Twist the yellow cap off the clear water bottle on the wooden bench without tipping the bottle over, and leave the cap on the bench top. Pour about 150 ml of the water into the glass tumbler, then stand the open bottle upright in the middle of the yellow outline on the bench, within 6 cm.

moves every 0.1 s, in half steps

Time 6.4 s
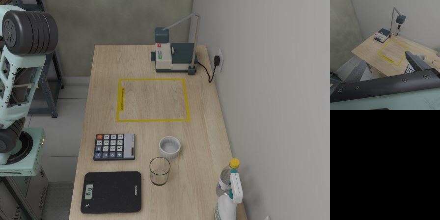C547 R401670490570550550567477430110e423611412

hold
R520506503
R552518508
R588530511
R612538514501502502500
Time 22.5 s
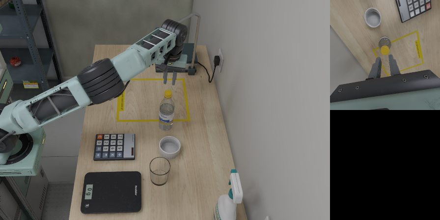C547 R513710479500600500401500513022e461647411

hold
hold
R498498499
hold
hold
R496498499
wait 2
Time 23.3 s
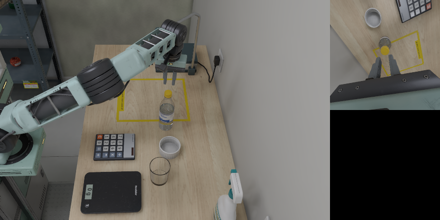C547 R513710479500600500401500513022e461647411

hold
R497512497
R495526495
R495540495
R495542496
R497538497
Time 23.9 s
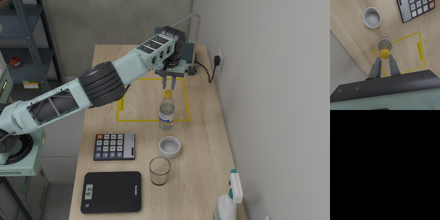C547 R512717478500600500401500513022e463648409

R496530499
R496522501
R496520501
R498520499
R498528499
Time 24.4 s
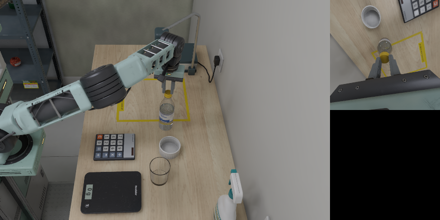C547 R512721478500600500401500513022e463650409

R498530499
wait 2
R498544499
R498554499499498502500e516530496
R498556499499492502500
R498556499499486502500
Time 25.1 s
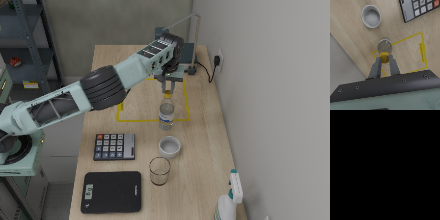C547 R512721478501600501401501511022e464651408

R498556499499472504500
R498556499497462503500
R498556499497456503500
R498556499498454501500
R496556499499452504500
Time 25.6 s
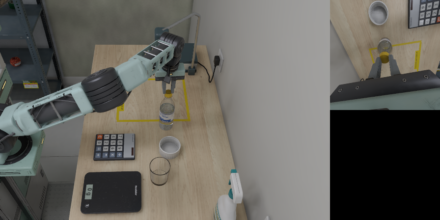C547 R512721478501600501401501484022e465652408

R497556497499452504500
R495556495497452503500
R497556495498454501500
R497556495497454503500
R498556493497456503500
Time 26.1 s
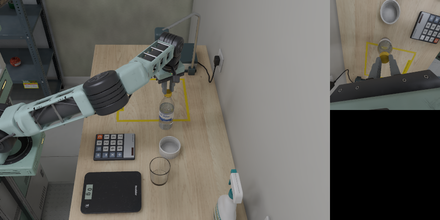C547 R512721479501600501414502449022e466654407

R500556494497470503500
hold
hold
hold
R499526496
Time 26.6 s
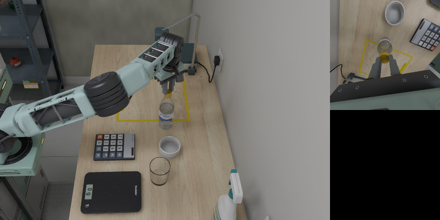C547 R512721479501600501421501439022e466655407

R499500498498498501518
R498494499
R498496501
R498508501
R498520501500498500461
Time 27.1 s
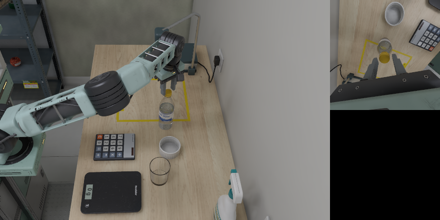C547 R512721479500600500422500438040e466655407

R498518501
R498506501500500500500
hold
hold
R498498499
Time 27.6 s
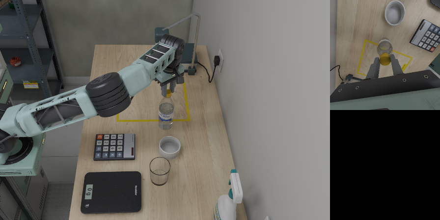C547 R512724479500600500422500438030e466656407

R498500499500498500500
R498512499500490500500
R498522499500474500500e510522494
R498526499500440500500e513530491
R499526498500408500500e513532489
